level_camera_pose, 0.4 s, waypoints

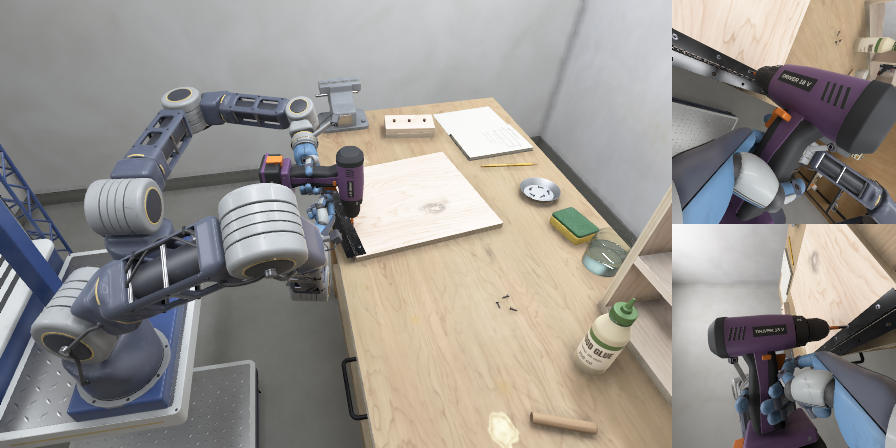R -74 582 737, -30 -61 73, 48 56 67, 0, tips 27 66 80, 21 93 102, 5 34 54, -9 32 49. L -78 556 746, 0 -30 -95, -15 -94 30, 22, tips 12 -23 103, 18 -64 104, 4 -51 104, -10 -54 100. Camera 759, -3 68 73, 100 4 0
R482646434470439573548556567000t500500500i500500500m500500500r500500500 L481639436500470405485406530022t500500500i500500500m500500500r500500500

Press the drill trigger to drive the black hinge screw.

R481643434469438572548555568000t500499501i503500498 L481640436500469405486406530007t501478494i500512499m500508497r500504499
